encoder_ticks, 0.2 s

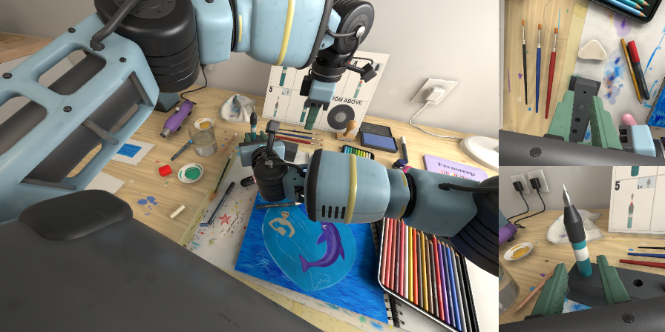R joints 122 -1 -108 92 2 -57 -79, 588 193 71, 79 56 -25, 58 -81 2, 36. L joints 144 5 -111 55 -64 86 142, 644 53 130, 1 0 -100, -99 -11 -1, 20. Torso joints 264. Base. Head 26 51. Camera 225 34 409, 57 28 -77, 44 -90 0
3435,2035,820,3099,2066,1397,1144,36,3689,2104,789,2670,1316,3023,3663,20,264,0,0,2048,2344,2625

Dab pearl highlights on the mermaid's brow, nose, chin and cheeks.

3471,2085,836,3237,2094,1315,1132,36,3689,2104,789,2670,1316,3023,3663,20,264,0,0,2048,2343,2624
